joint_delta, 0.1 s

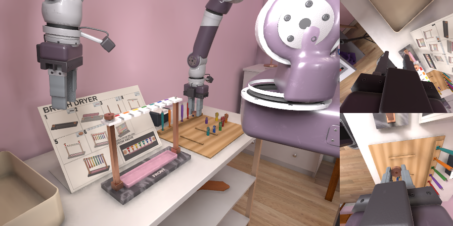R joints 4 31 49 79 -1 20 -91, 437 -217 163, 1 0 -100, 100 -5 1, 28. L joints 17 24 14 99 -4 34 23, 476 327 350, 14 8 -99, 61 -79 2, 42. Torso joints 874. Base. Camera 18 573 486, 54 -77 -35, -82 -57 -1

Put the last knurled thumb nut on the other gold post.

R449431474538507562340473 L468509507492505510786500 B500500500
